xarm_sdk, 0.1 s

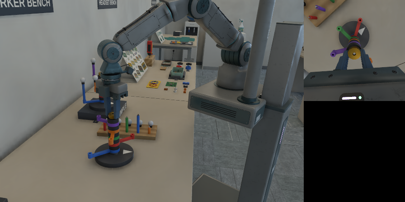R 253 600 184, -1 0 -100, -100 -6 1, 31. Base. Camera -361 1142 563, 58 -72 -37, -77 -63 3
arm.set_servo_cartesian([252.7, 600.3, 184.1, 179.6, -0.1, -86.7])
arm.set_gripper_position(238)
base.move(0.0, 0.0, 0.0)

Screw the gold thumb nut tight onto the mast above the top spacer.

arm.set_servo_cartesian([253.2, 599.5, 184.9, 179.6, -0.1, -80.7])
arm.set_gripper_position(323)
